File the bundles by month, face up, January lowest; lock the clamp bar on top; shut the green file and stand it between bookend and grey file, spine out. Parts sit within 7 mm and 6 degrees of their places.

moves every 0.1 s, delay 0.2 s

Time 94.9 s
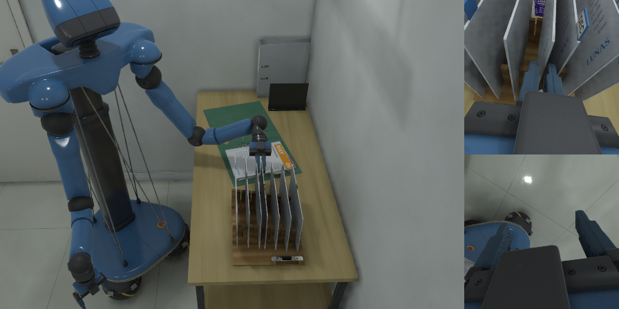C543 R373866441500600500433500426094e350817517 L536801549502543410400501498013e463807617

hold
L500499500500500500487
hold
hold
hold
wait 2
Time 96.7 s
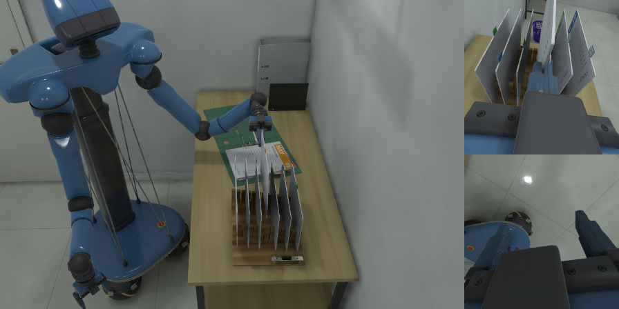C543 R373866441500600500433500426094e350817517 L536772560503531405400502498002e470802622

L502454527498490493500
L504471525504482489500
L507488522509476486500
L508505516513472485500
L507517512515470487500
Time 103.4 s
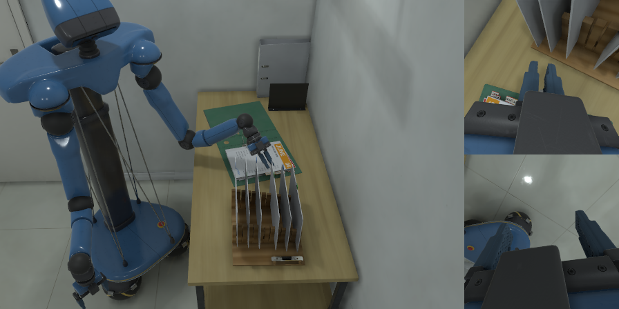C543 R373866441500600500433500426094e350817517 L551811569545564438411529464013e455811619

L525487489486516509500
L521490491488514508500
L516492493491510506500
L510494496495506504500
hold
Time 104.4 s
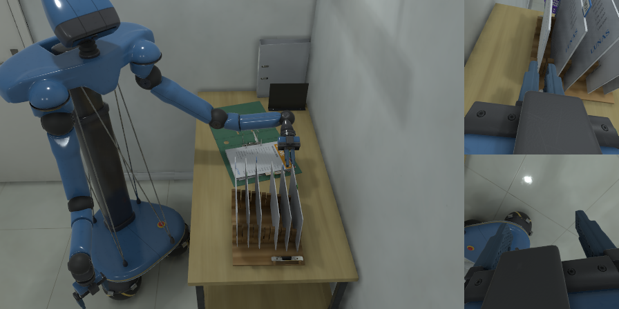C543 R373866441500600500433500426094e350817517 L569802561502542409400502498013e488783621

L500506487
L500510480
L500511476
L501509481
L500506488
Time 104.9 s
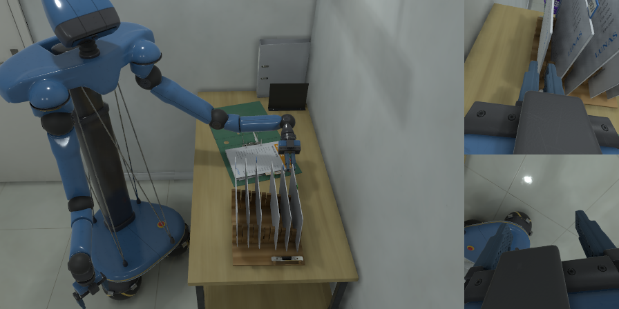C543 R373865441500600500433500426094e350817517 L569805555502542409400502498013e488782618

L500502495
hold
hold
L500499500500500500487
hold
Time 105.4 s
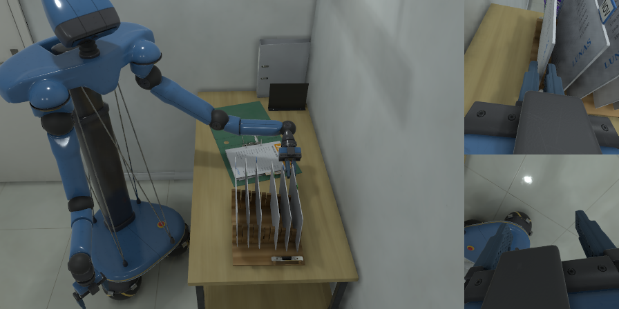C543 R373865441500600500433500426094e350817517 L569807549502542409400502498013e489780615

hold
hold
hold
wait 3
L499489500497500500500
L499476498495500500500
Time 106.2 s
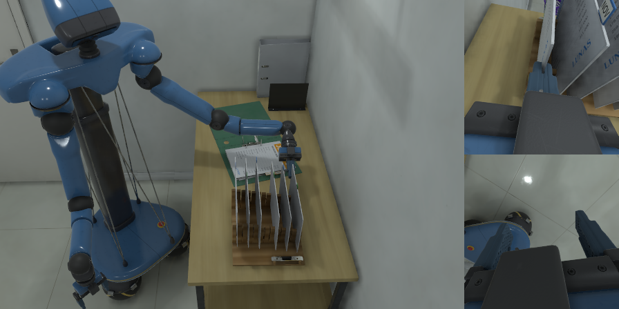C543 R373866441500600500433500426094e350817517 L569807549502542409400502498002e489780615

L499459493493500499500
L499446488493500499500
L499442481498500499500
L498445477504499498500
L496455480509497494500
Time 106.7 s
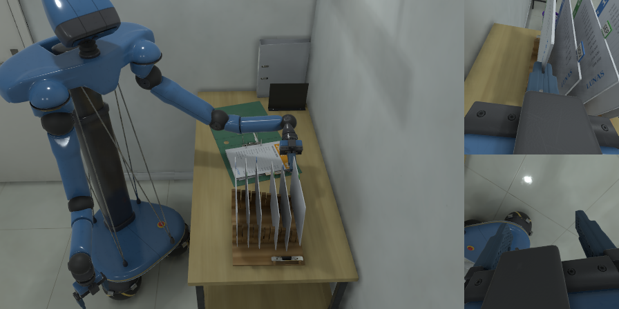C543 R373865441500600500433500426094e350817517 L569791546503535406400502498002e489780614

L495466488513493488500
L492476501513489483500
L489483511511487480500
L485487519511484479500
L481488525512481479500
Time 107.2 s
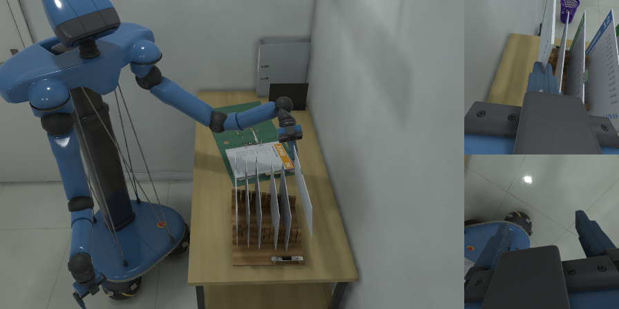C543 R373866441500600500433500426094e350817517 L567770539520551417403520489002e488779606

L477493530514477480500
L475499534514473483500
L473508537514470487500
L471517539514468490500
L469526539513468492500
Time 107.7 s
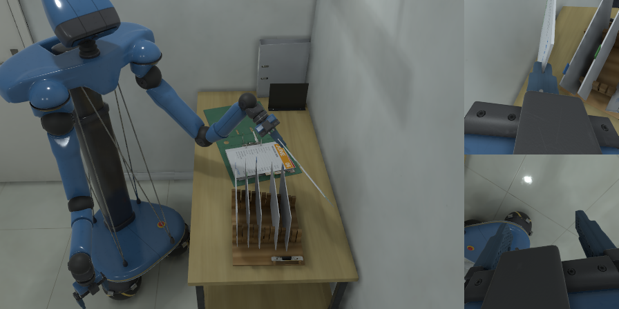C543 R373866441500600500433500426094e350817517 L556765554568553450428559464002e471797602

L466533538512468493500
L463537536511469492500
L461541534511472490500
L461544531512476489500
L462547527514479490500
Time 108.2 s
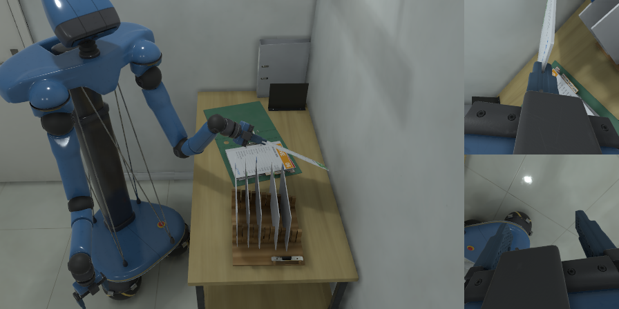C543 R373866441500600500433500426094e350817517 L538780575588545513467578447002e445812601

L464548524517481492500
L466548521520483493500
L470544518521487495500
L477540517519492498500
L486535516515496500500
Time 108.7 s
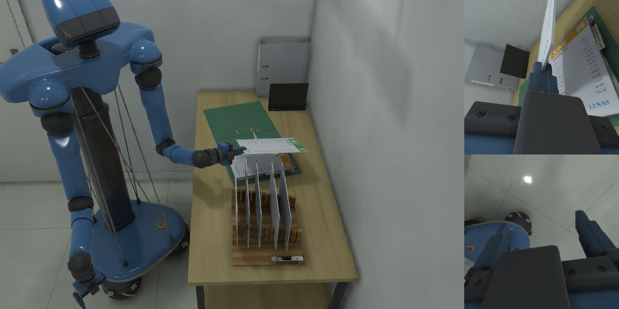C543 R373865441500600500433500426094e350817517 L518804589580519557502594466002e424821614

L492531514511498502500
L496525511508499502500
L498517508506500501500
L498510505504500501500
L499504502
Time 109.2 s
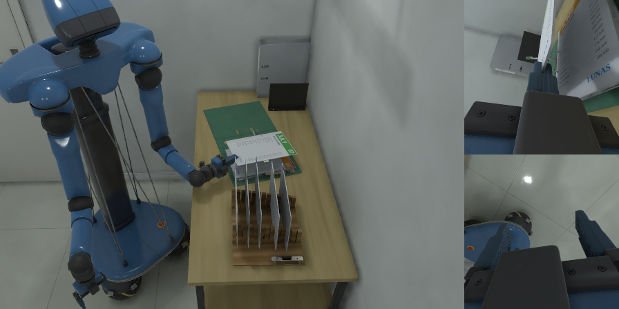C543 R373865441500600500433500426094e350817517 L510822597575503566504600492002e417822621

hold
L500499500501500499500
hold
hold
L500502500
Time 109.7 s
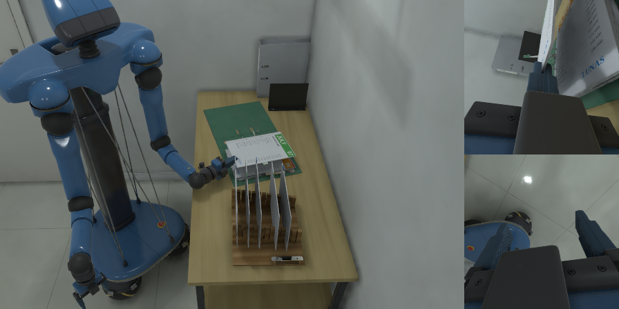C543 R373866441500600500433500426094e350817517 L510825598575502566502600495002e417822622

L500505500501500500500
L501509499
L501512499499500499500
L500512500494500497500
L500511500490501497500
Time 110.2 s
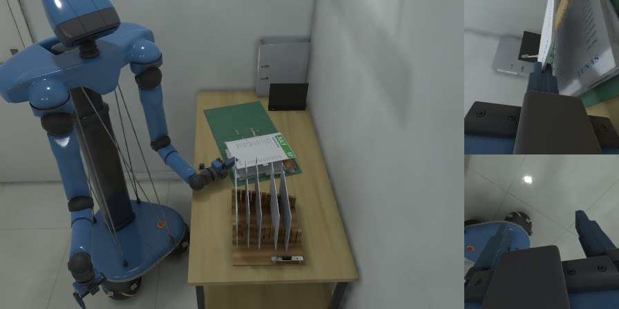C543 R373866441500600500433500426094e350817517 L510828598575501566502600496002e417822622

L499507501490501497500
L499504502492500497500
hold
hold
hold
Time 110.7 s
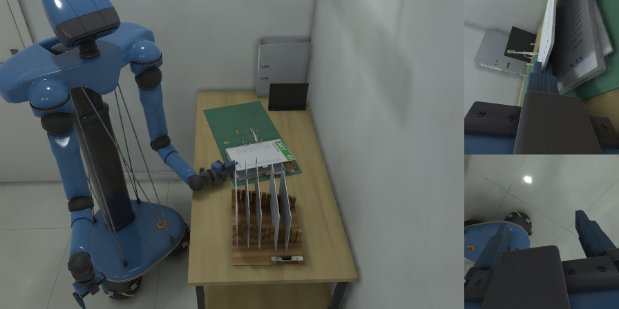C543 R373866441500600500433500426094e350817517 L510833598576507565506598483002e416822623

L500499500500500500511
hold
hold
hold
hold
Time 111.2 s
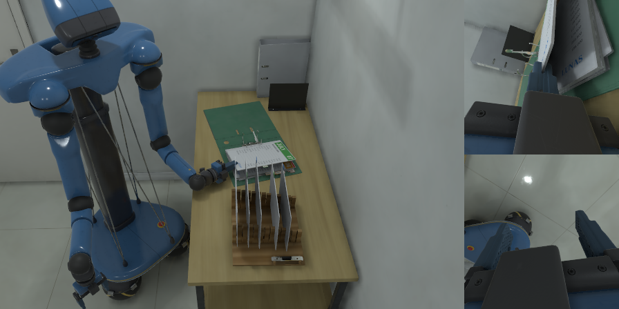C543 R373866441500600500433500426094e350817517 L510833598576509565506598480002e416822623

hold
hold
hold
L494502498498500502500
L487504496496500504500
L480503494494500507500
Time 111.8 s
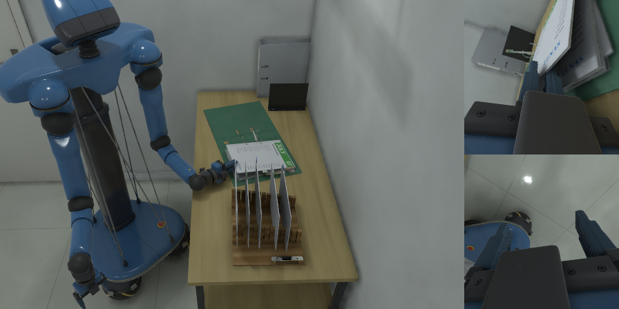C543 R373866441500600500433500426094e350817517 L510833598575508565506598480013e416822623

L476499493493500508500
L479489493493501507500
L487480493494504506500
L498477490491510507500
L507477486486516509500
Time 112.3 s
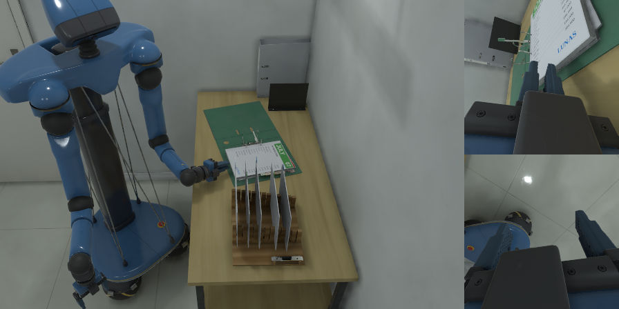C543 R373866441500600500433500426094e350817517 L500831595575525562494595469013e414822626

L515479481481522511500
L518481477478526513500
L517481477478526513500
L515481477478526512500
L514482477479525512500
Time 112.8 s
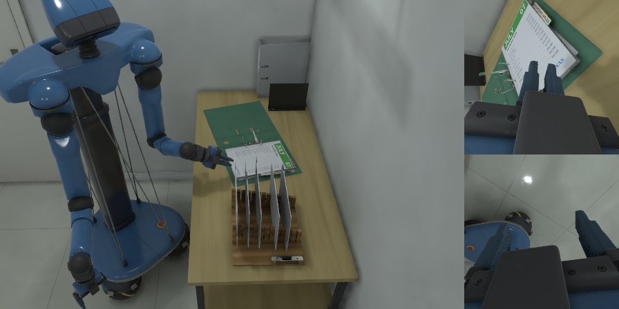C543 R373866441500600500433500426094e350817517 L505819585581555518460576449013e411822629

L513481477479525512500
L512480477479525512500
L511479477479525512500
L510478477478526513500
L510476477477528514500
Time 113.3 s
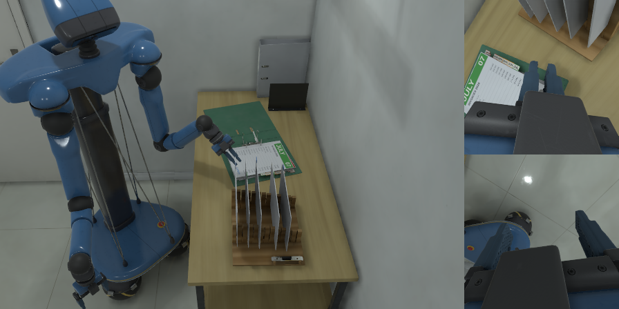C543 R373866441500600500433500426094e350817517 L512810574565567464425546452013e420822623

L509475479477528514500
L509475480478526513500
L507478485482521511500
L503484490488514507500
L501491495493508504500
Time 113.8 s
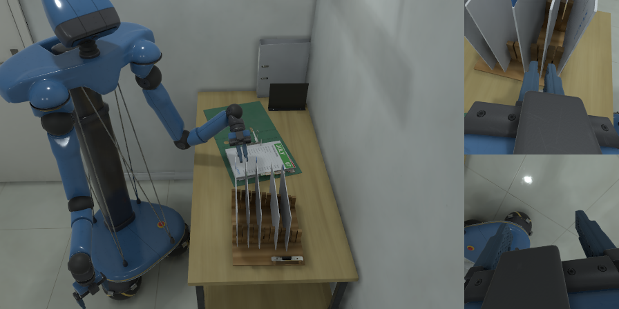C543 R373865441500600500433500426094e350817517 L519796562514550414401508488013e446816622

hold
hold
hold
hold
hold
L500500499
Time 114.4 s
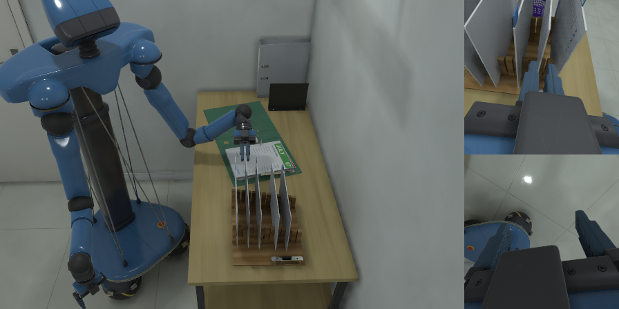C543 R373866441500600500433500426094e350817517 L519793560502542409400502498013e453813622

L499501499
hold
L500500500
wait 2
L500502494
L501506488
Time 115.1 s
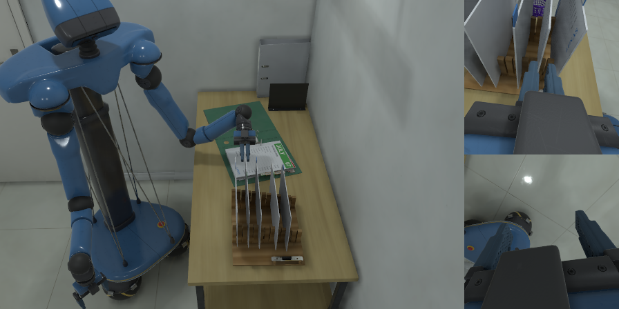C543 R373866441500600500433500426094e350817517 L519793560502542409400502498013e452813622

L501509481
L501510477
L500509480
L500506487
L500503494
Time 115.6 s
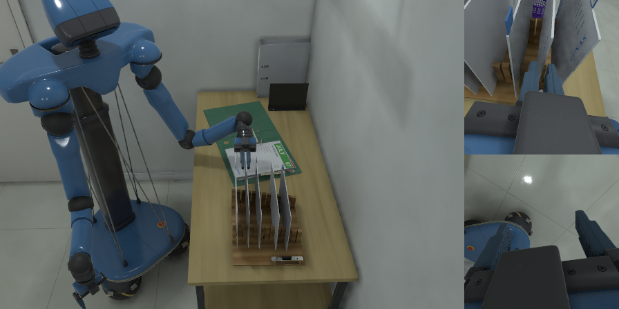C543 R373866441500600500433500426094e350817517 L520797552502542409400502498013e452813619

hold
hold
L500499501500500500487
hold
hold
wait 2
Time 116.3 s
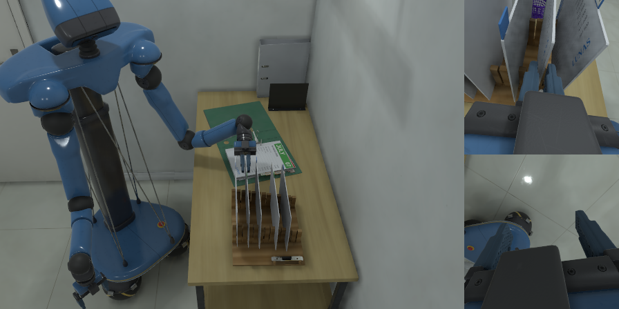C543 R373866441500600500433500426094e350817517 L520798548502542409400502498013e451813618

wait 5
L500499500
hold
hold
hold
L500489503
L500476506499500500500
L499460509497500500500
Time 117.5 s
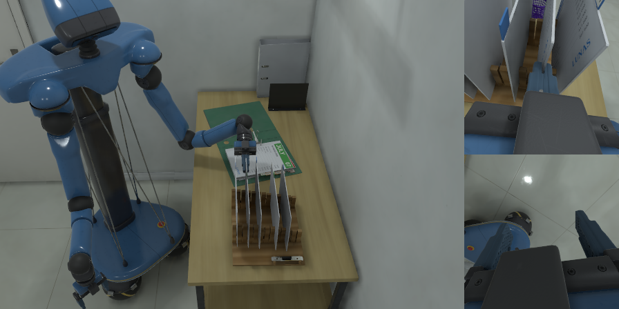C543 R373866441500600500433500426094e350817517 L520798548502543410400501498002e451813618

L498446512496500499500
L498438515496500500500
L498435517495500500500
L498433518495500500500
L499435518495500499500
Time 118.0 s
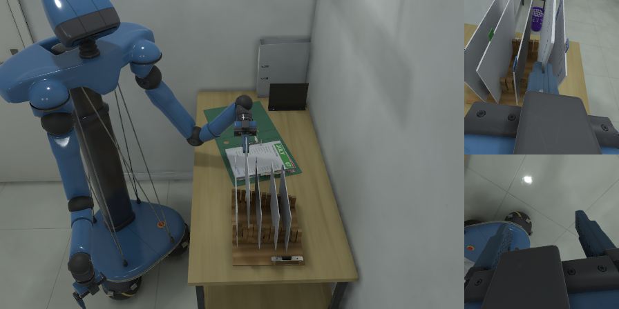C543 R373866441500600500433500426094e350817517 L519772555502539408400502498002e462808618

L502442519496496496500
L506452520498491493500
L513469521502483488500
L519486521506476484500
L521503518510472484500
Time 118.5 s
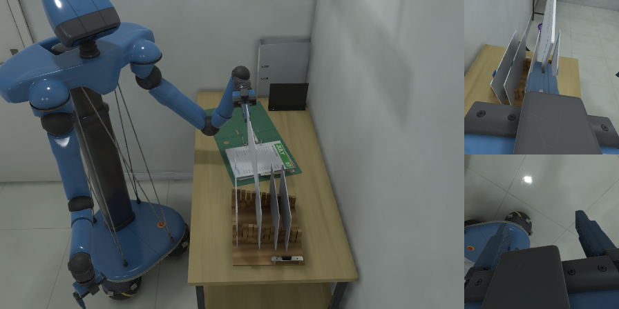C543 R373866441500600500433500426094e350817517 L521741566515534407401510488002e478794622

L522516516512470486500
L519529514514470490500
L513539512515471494500
L505546511516472497500
L498549511518472499500
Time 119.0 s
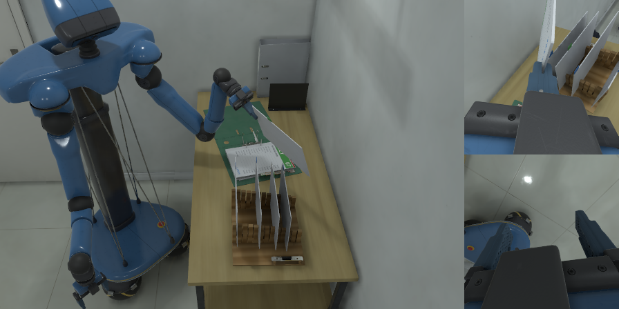C543 R373865441500600500433500426094e350817517 L531746575564541435423538448002e473799616

L491550511519473499500
L486550510519474498500
L483551511521475497500
L481553512523475496500
L479555513526475493500
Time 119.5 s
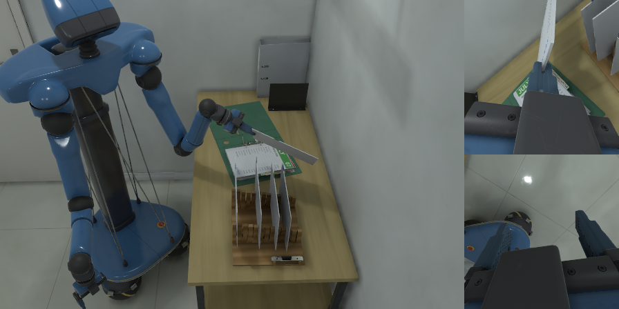C543 R373866441500600500433500426094e350817517 L529775581586551499462563433002e448812605

L477555514528477491500
L475552516528480490500
L475548517527484490500
L480542516523489493500
L486537515519494496500
